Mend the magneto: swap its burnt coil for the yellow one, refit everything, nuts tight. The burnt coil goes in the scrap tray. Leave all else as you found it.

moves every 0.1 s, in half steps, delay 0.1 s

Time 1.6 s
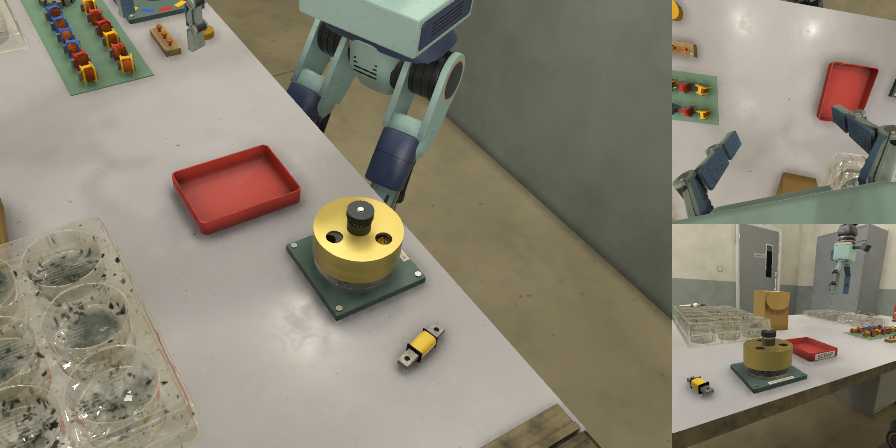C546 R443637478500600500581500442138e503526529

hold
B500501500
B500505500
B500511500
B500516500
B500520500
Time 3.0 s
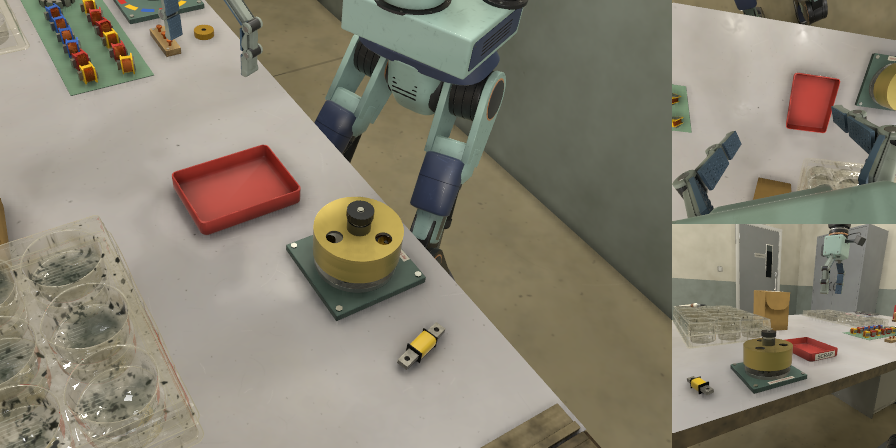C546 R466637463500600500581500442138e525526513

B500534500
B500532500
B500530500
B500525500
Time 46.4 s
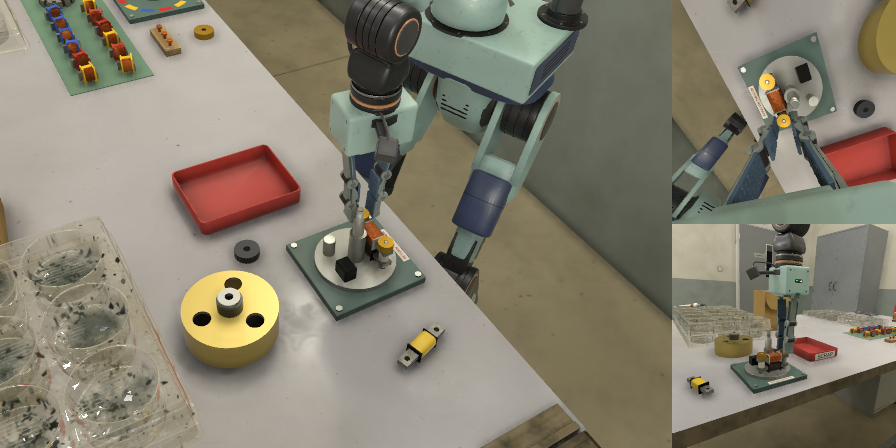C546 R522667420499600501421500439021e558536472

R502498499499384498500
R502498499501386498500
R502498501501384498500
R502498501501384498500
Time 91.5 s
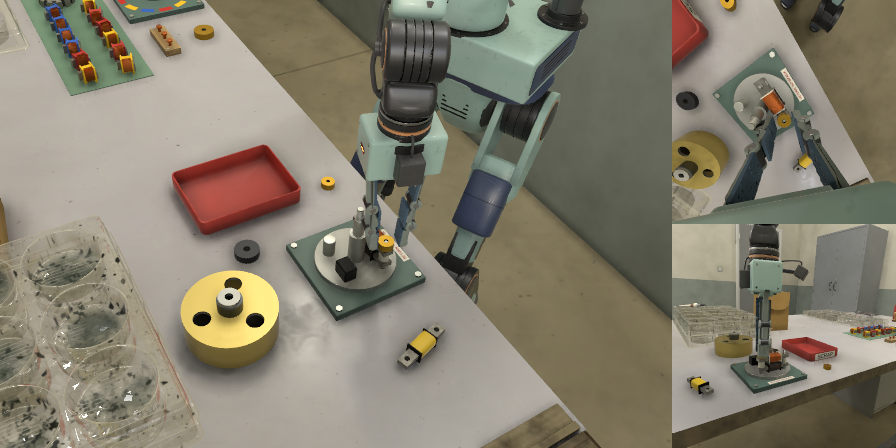C546 R531667406501600500600499500029e535541475

R500500500500616500500
R502500501500616500500
R500500500501618502500
R500500500502614501500
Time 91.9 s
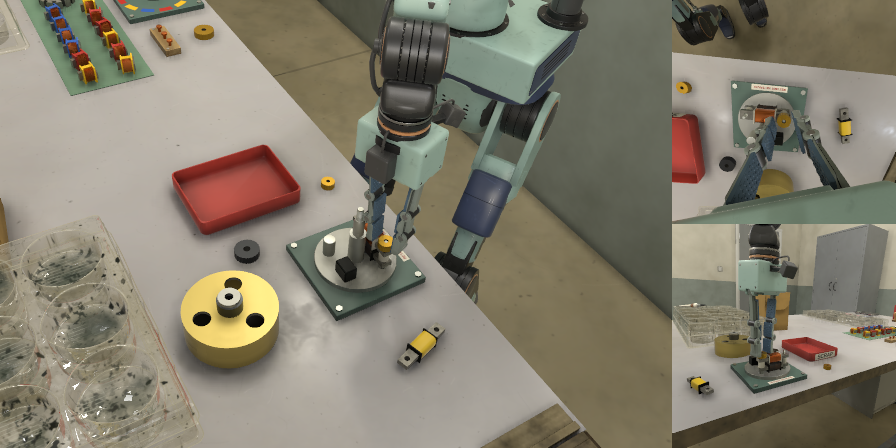C546 R531667406501600500572499430029e541540473

R500500500500614500500
R499500502499614502500e526498495
R502500501500614500500
R500502500500616500500
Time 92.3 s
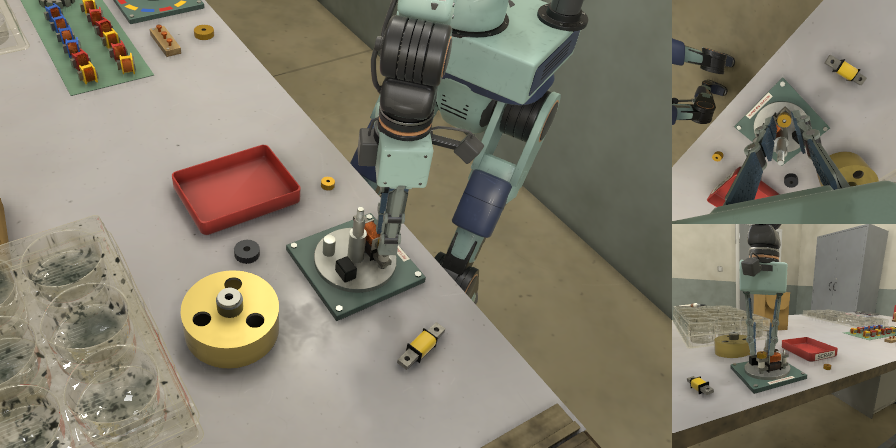C546 R531667406500600500482500402029e549540471

R500502500500616500500
R500502500500614500500
R500500500500616500500
R500500500502616501500
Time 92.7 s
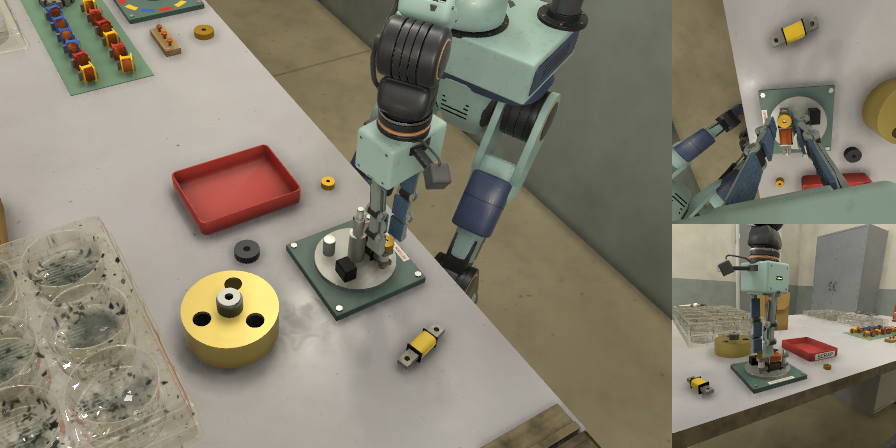C546 R530667406501600500413500450029e556540468

R502502501502616501500
R500502500499610502484
R500500500499566502500
R500500500500524500500
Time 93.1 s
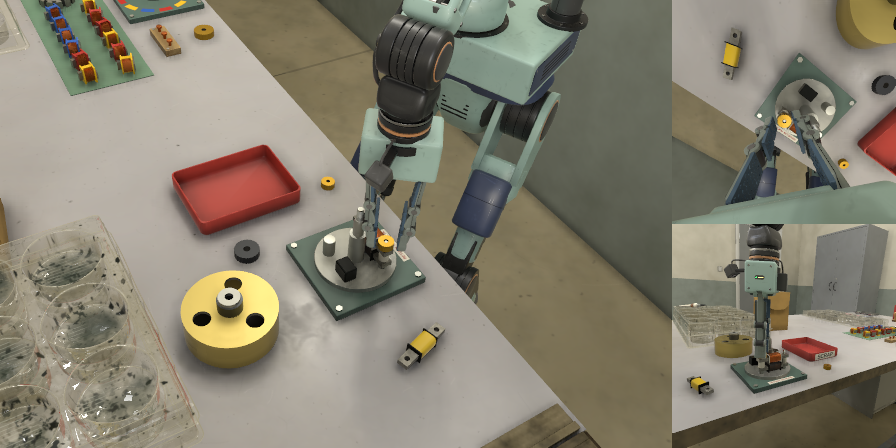C546 R531667406500600500402500521024e563541466

R500500500
hold
hold
hold
